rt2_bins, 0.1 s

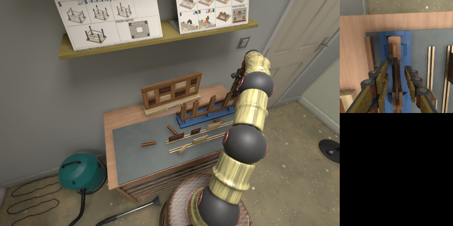R 584 -559 208, -1 0 -100, -100 4 1, 31. Camera 49 157 945, 57 -22 -79, -36 -93 0

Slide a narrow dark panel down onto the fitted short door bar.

0 127 125 128 128 128 128 195
